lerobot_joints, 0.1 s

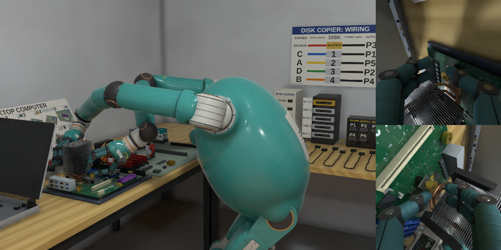R joints 131 11 -100 100 -140 81 -84, 498 193 65, 81 22 -55, 39 49 78, 20, tips 0 -19 146, 12 18 147, -12 18 147. L joints 129 20 -120 51 -85 101 -61, 625 158 65, 5 75 -65, -35 -60 -72, 22, tips 0 20 145, 12 -19 147, -12 -19 146. Torso joints 378. Base. Camera -87 1540 500, 18 -97 -19, -98 -18 -1
{"right_j1.pos": 131.3, "right_j2.pos": 11.1, "right_j3.pos": -100.3, "right_j4.pos": 100.0, "right_j5.pos": -139.9, "right_j6.pos": 80.8, "right_j7.pos": -83.8, "right_grip.pos": 16, "right_thumb_x.pos": 0.0, "right_thumb_y.pos": -19.2, "right_thumb_z.pos": 145.6, "right_index_x.pos": 11.5, "right_index_y.pos": 17.8, "right_index_z.pos": 146.9, "right_middle_x.pos": -11.5, "right_middle_y.pos": 18.3, "right_middle_z.pos": 146.9, "left_j1.pos": 129.1, "left_j2.pos": 19.9, "left_j3.pos": -119.8, "left_j4.pos": 51.4, "left_j5.pos": -84.8, "left_j6.pos": 100.7, "left_j7.pos": -61.5, "left_grip.pos": 17, "left_thumb_x.pos": 0.0, "left_thumb_y.pos": 19.9, "left_thumb_z.pos": 145.1, "left_index_x.pos": 11.5, "left_index_y.pos": -19.4, "left_index_z.pos": 146.6, "left_middle_x.pos": -11.5, "left_middle_y.pos": -19.0, "left_middle_z.pos": 146.5, "t1.pos": 378.4, "forward.pos": 0.0, "left.pos": 0.0, "turn_left.pos": 0.0}

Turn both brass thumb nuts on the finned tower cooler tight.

{"right_j1.pos": 131.6, "right_j2.pos": 8.8, "right_j3.pos": -99.7, "right_j4.pos": 98.0, "right_j5.pos": -139.1, "right_j6.pos": 81.4, "right_j7.pos": -84.1, "right_grip.pos": 16, "right_thumb_x.pos": 0.0, "right_thumb_y.pos": -19.4, "right_thumb_z.pos": 145.7, "right_index_x.pos": 11.5, "right_index_y.pos": 18.0, "right_index_z.pos": 147.0, "right_middle_x.pos": -11.5, "right_middle_y.pos": 18.4, "right_middle_z.pos": 146.9, "left_j1.pos": 130.5, "left_j2.pos": 22.7, "left_j3.pos": -119.6, "left_j4.pos": 58.2, "left_j5.pos": -84.5, "left_j6.pos": 100.3, "left_j7.pos": -57.6, "left_grip.pos": 17, "left_thumb_x.pos": 0.0, "left_thumb_y.pos": 19.1, "left_thumb_z.pos": 145.1, "left_index_x.pos": 11.5, "left_index_y.pos": -19.2, "left_index_z.pos": 146.2, "left_middle_x.pos": -11.5, "left_middle_y.pos": -18.2, "left_middle_z.pos": 146.4, "t1.pos": 378.5, "forward.pos": 0.0, "left.pos": 0.0, "turn_left.pos": 0.0}
